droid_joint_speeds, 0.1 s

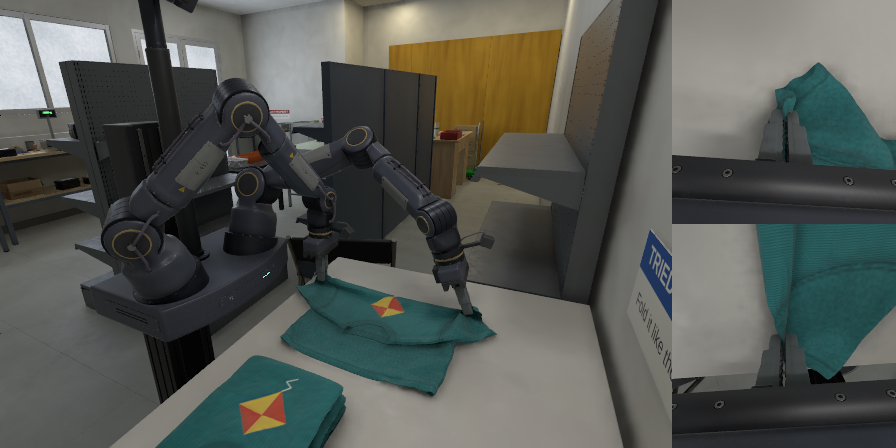R joints -46 59 9 99 -30 43 78, 309 142 835, 0 0 -100, 0 -100 0, 3. L joints 8 66 27 64 -66 48 -135, 694 141 834, 38 0 -93, 7 -100 3, 3. Torso joints 503. Base. Camera 770 -631 1302, -44 83 -33, 89 46 -3

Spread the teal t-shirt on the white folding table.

[0.00, 0.02, 0.00, -0.02, 0.00, 0.00, 0.00, 0.95, 0.00, 0.00, 0.00, 0.00, 0.00, 0.00, 0.00, 1.00, 0.000, 0.000, 0.000, 0.00]
